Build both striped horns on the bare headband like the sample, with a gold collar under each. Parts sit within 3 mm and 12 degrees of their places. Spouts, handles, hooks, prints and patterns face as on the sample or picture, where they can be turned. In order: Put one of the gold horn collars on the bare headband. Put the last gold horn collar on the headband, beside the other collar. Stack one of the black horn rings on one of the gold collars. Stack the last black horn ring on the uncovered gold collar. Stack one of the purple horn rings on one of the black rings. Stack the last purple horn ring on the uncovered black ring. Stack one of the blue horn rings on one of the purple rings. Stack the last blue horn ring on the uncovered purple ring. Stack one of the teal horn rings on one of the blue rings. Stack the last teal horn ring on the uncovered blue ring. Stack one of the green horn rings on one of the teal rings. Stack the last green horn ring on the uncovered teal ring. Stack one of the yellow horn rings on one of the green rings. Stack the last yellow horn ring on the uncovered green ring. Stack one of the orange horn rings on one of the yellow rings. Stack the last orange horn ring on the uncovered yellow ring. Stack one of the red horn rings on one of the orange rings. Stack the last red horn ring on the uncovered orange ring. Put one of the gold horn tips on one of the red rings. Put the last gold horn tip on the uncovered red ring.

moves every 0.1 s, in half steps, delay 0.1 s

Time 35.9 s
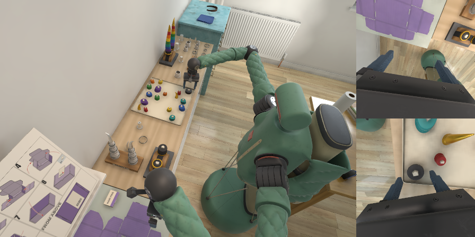C550 R546761545500600500400500497071e661707598 L500689304500600500523500597110e578691223

hold
R502510501
R502522501
R502530501
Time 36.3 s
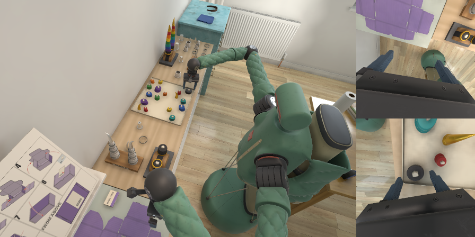C550 R546763545500600500400500497071e660707598 L500689304500600500523500597110e578691223

R503530499
R503524499
R502514501500500500460
R502504501500500500460
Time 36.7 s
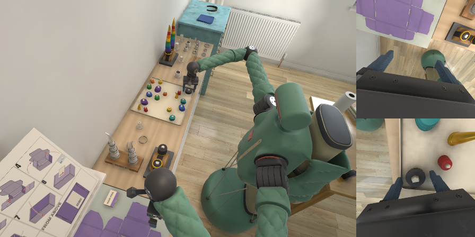C550 R546769545500600500400500497071e660709598 L500689304500600500523500597110e578691223

R503500499500500500460
R503498499500500500460
R501494498500500500490
R499480496500500500490
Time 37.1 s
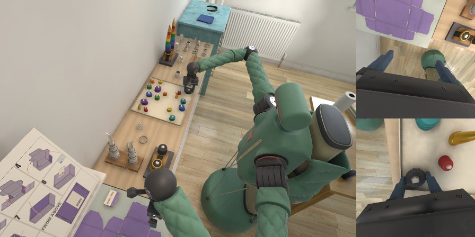C550 R546769545500600500400500497050e660709598 L500689304500600500523500597110e578691223

R498464487500500500490
R490454458
R480450425
R473452399e405458487
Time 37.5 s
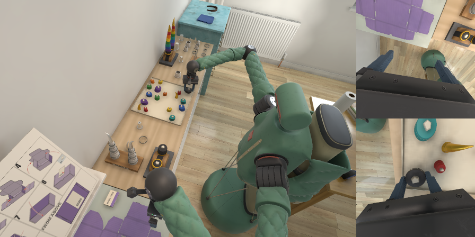C550 R544762538500600500400500497050e657707598 L500689304500600500523500597110e578691223

R469458385500504500500e395454483
R467462380500506500500e385452476
R468464376500506500500e381452470
R468466378499508502500e380454461
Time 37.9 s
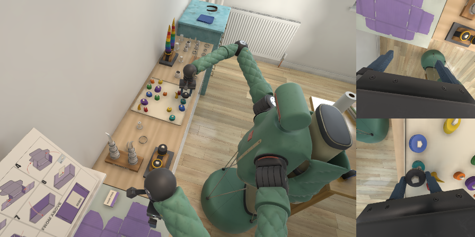C550 R537754514501600501400501500050e637698595 L500689304500600500523500597110e578691223

R468464376499508502500e380452455
R468464378497508501500e379454446
R468466378498508499500e381456440
R468466378498508499500e382458432
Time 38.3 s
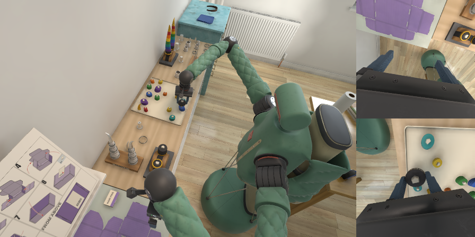C550 R528746485501600500400501507050e606685584 L500689304500600500523500597110e578691223

R467466380499508502500e387460425
R468468382499508502500e394460421
R469470378499508502500e395462413
R469470380498508499500e401466409
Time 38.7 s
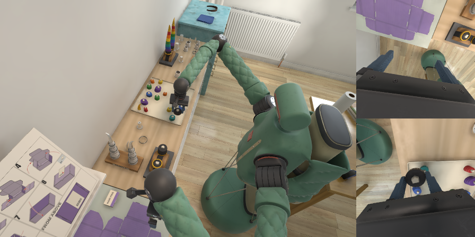C550 R521741462500600501401500512050e589677572 L500689304500600500523500597110e578691223

R468472378498508499500e402470401
R467474380499508502500e411474400
R467476380499508502500e415476395
R468478378499508502500e419478388
